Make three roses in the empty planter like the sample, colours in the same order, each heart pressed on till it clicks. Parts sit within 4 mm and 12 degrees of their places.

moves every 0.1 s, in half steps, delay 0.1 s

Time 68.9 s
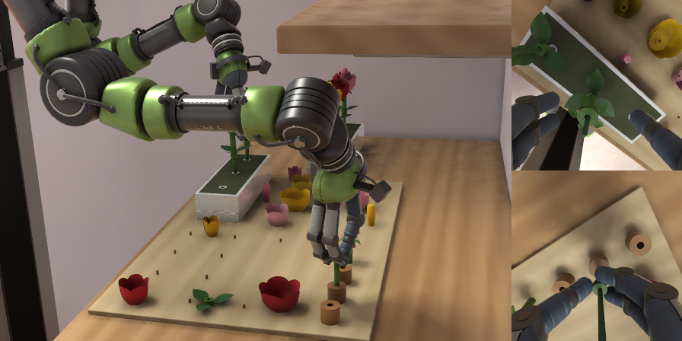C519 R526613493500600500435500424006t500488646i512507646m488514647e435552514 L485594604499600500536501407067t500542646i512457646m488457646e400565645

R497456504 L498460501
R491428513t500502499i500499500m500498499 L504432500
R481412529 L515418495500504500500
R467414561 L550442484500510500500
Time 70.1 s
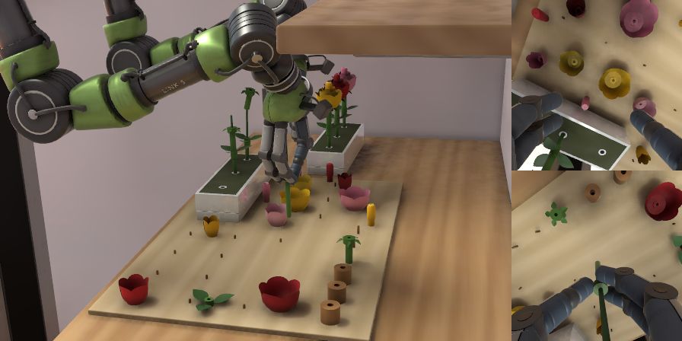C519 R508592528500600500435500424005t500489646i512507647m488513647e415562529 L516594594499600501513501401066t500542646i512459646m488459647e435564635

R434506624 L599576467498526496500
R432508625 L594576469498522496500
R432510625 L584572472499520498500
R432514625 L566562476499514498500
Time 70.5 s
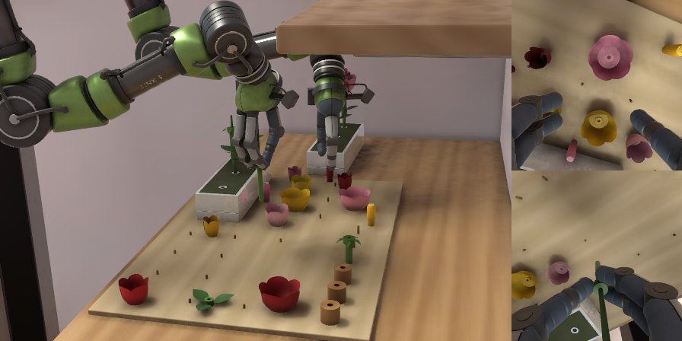C519 R496593552500600499435500424005t500489646i512507647m488513647e401566535 L535609587499600501497501400066t500542646i512459646m488459647e455557629

R433514622 L548548483499510498500
R435516617 L525530492499506498500
R439514608
R450514589
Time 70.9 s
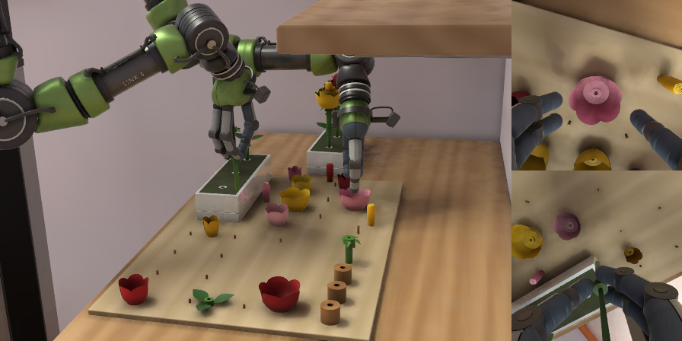C519 R486596571500600499435500424005t500489646i512507647m488513647e395566535 L543617585499600500491500400066t500542646i512459646m488459647e462553627

R462510568
R477506540
hold
hold
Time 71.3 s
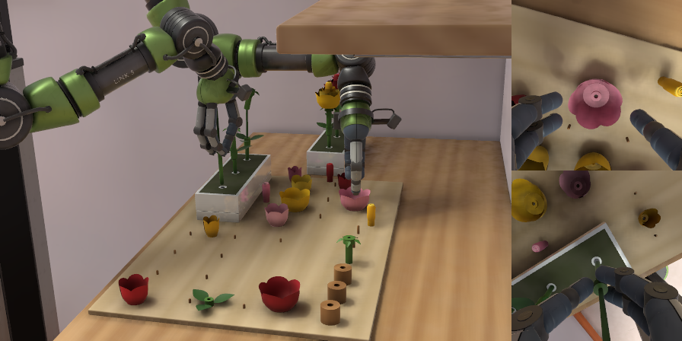C519 R479598584500600500435500424005t500489646i512507647m488513647e393566535 L544617585500600500490500400066t500542646i512459646m488459647e463553627

R498500501
L497498499
hold
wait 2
R496498497 L499498498
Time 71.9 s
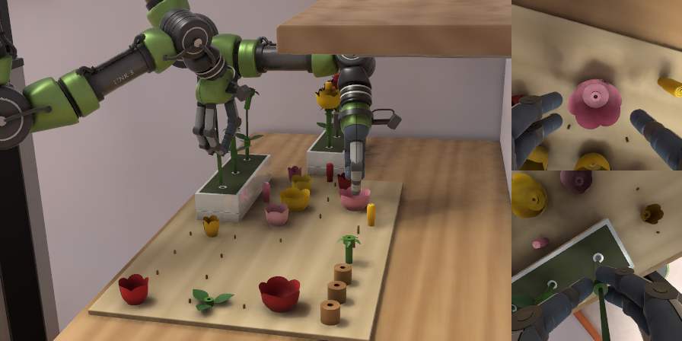C519 R479598584500600500435500424005t500489646i512507647m488513647e393566535 L544617585500600500490500400066t500542646i512459646m488459647e463553627

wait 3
L497498499
hold
hold
R504502498497502504500
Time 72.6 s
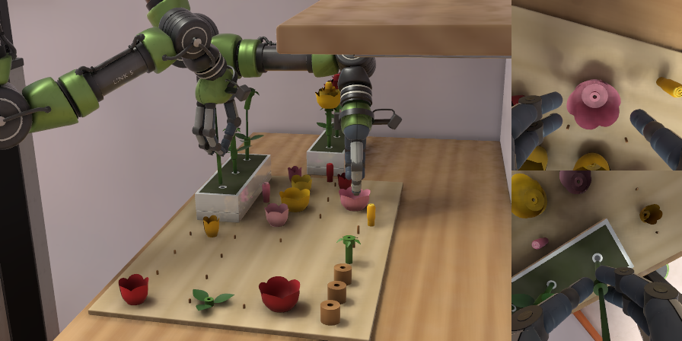C519 R479598584500600500435500424005t500489646i512507647m488513647e392566535 L544617584500600500490500400066t500542646i512459646m488459647e463553626

R509502496496502504500
R509504496496500504500
R505504497
R500508500
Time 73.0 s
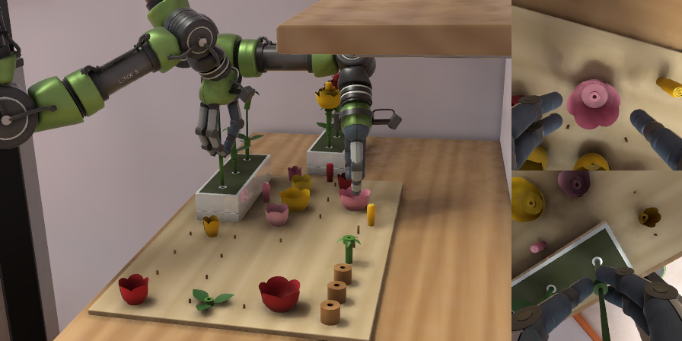C519 R480598583498600498434497425005t500489646i512507647m488513647e394566536 L544617584500600500490500400066t500542646i512459646m488459647e463553626

R498510501
R496512500
R497512499
R497508499
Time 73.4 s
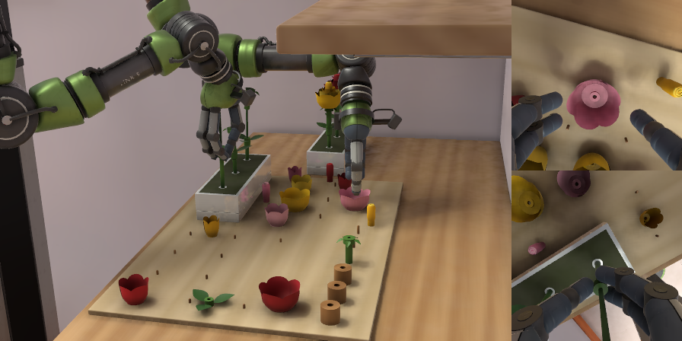C519 R480601583498600498434497425005t500489646i512507647m488513647e394566536 L544617584500600500490500400066t500542646i512459646m488459647e463553626

R498504501
hold
R498500501
hold
hold
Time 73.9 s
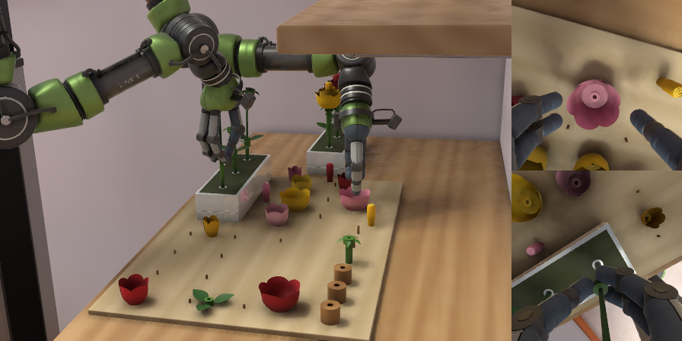C519 R480601584498600498434497425005t500489646i512507647m488513647e394566536 L544617584500600500490500400066t500542646i512459646m488459647e463553626

R497512499 L496506502
R497524499 L495516503499500498500
R497532499 L494528505
R498528501 L495534503
R498522501 L496532502
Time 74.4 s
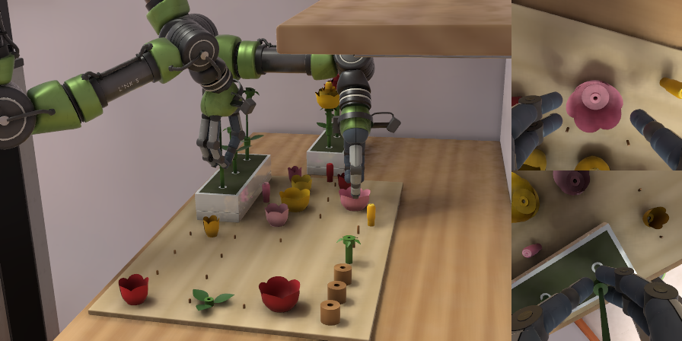C519 R480605583498600498434497425005t500489646i512507647m488513647e393566535 L543620585500600500490500400066t500542646i512459646m488459647e462553627

R497516499 L497524499
hold
L497504499
hold
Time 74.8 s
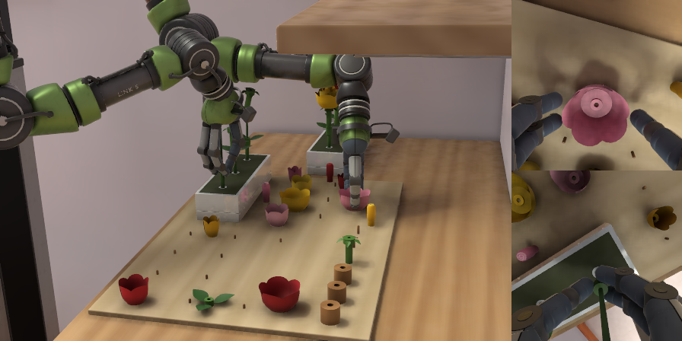C519 R480608583498600498435497425005t500489646i512507647m488513647e393566535 L543624585500600500490500400066t500542646i512459646m488459647e463553627

R498500501 L498500501
hold
hold
Rt500501500m500499500 Lt500495500i500505500m500505500
Rt500499500m500500501
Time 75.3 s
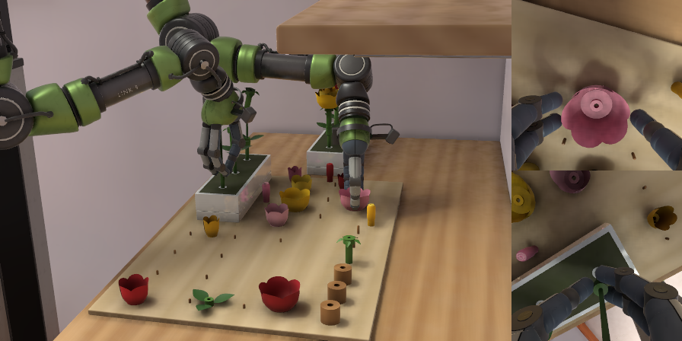C519 R481608584498600498434497425004t500489645i512507647m488513647e393566535 L543625585500600500490500400065t500542646i512459646m488459647e463553627

Rt500498500i500502500m500502500 Lt500495500i500505500m500505500
Rt500497500i500503500m500503500 Lt500495500i500505500m500505500
Rt500496500i500505500m500504499 Lt500495500i500505500m500505500
Rt500492500i500511500m500508500 Lt500495500i500505500m500505500
